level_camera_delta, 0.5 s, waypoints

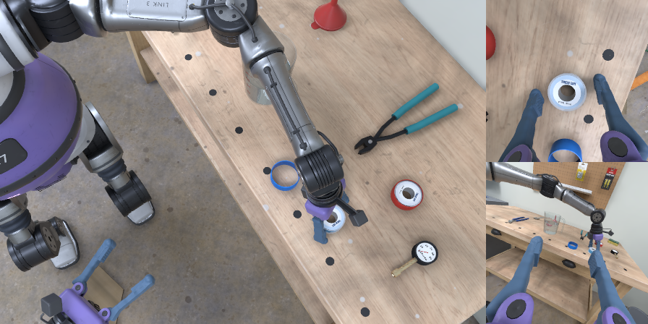R -198 812 141, 64 0 77, 77 0 -64, 80. L 189 960 267, 26 95 -15, -51 0 -86, 86. Camera 984, 0 93 38, 100 0 0

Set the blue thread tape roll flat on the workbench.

R500500500500500500500 L483430509500500500500
